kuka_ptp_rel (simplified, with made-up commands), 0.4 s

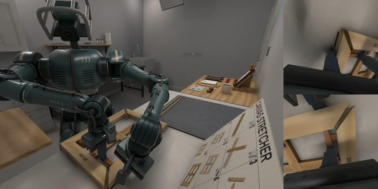R joints 91 -9 -104 67 97 -78 34, 445 120 30, 0 0 -100, 66 -75 0, 0. L joints 79 33 -86 63 103 -91 -19, 527 196 23, -27 -23 -93, -70 -61 36, 0. Torso joints 305. Base. Camera 850 170 422, -91 22 -35, 24 97 0

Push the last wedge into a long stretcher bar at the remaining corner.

R: PTP_REL {A1 -0.66, A2 -2.34, A3 0.28, A4 -5.09, A5 -0.11, A6 -0.43, A7 -2.56}
L: PTP_REL {A1 -0.06, A2 -0.04, A3 0.08, A4 -0.10, A5 0.16, A6 -0.06, A7 -0.08}
